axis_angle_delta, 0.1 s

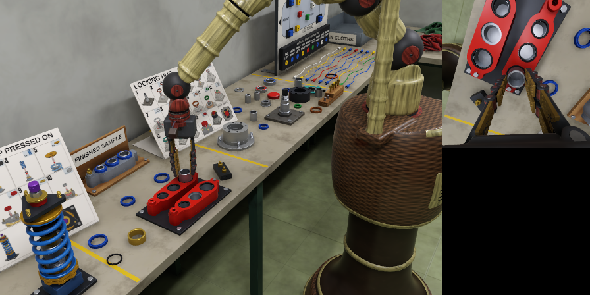R 385 588 84, 0 1 -100, 73 69 0, 38. Base. Camera -621 1229 799, 69 -54 -48, -64 -77 -5

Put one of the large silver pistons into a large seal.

position: 0.0 0.0 -0.9; rotation: -0.01 0.01 -1.00 9.0; gripper: 2.9
base: 0.0 0.0 0.0
